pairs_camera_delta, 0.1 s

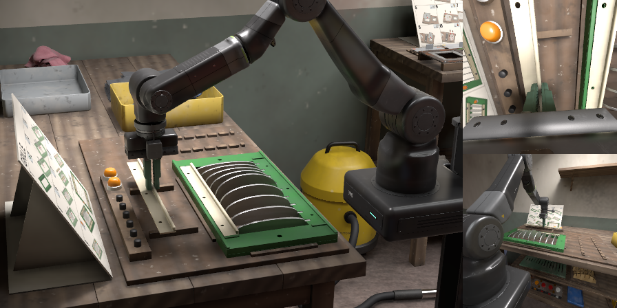R -177 67 1730, 0 93 37, 96 -10 27, 6. Base. Camera 1625, 0 -93 -36

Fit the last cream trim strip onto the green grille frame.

position x=+19 y=-25 z=-7 rotation rx=-0.2 ry=-3.8 rz=-1.7 grip=-6 | base forward=+0 left=+0 turn_left=+0.0
